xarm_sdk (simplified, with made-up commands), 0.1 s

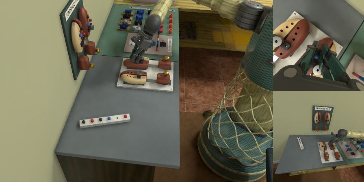R 488 -643 84, 34 -24 -91, -57 -82 0, 14. Base. Camera 1328 98 953, -53 -46 -71, -66 75 2
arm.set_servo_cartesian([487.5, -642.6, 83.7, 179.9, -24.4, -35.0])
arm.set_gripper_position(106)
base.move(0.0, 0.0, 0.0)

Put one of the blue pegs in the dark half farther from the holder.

arm.set_servo_cartesian([488.6, -643.1, 75.3, 179.8, -24.4, -35.0])
arm.set_gripper_position(0)
base.move(0.1, 0.0, 0.0)
